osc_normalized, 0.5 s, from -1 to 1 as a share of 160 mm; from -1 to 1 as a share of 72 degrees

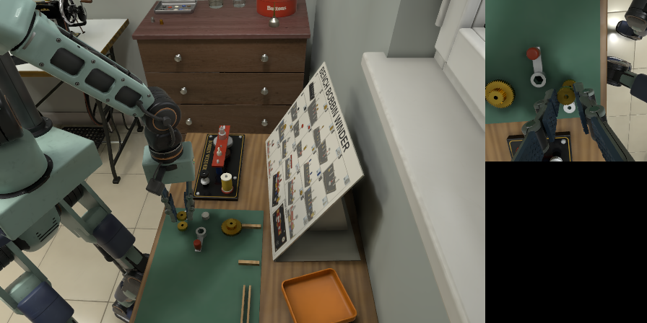R 366 129 870, -1 0 -100, -83 -56 0, 24. Base. Camera 766 -279 1512, -37 65 -67, 89 46 -4

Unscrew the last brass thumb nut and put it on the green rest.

[0.061, -0.257, -0.262, -0.003, -0.006, -0.265, 0.81, 0.000, 0.000, 0.000]
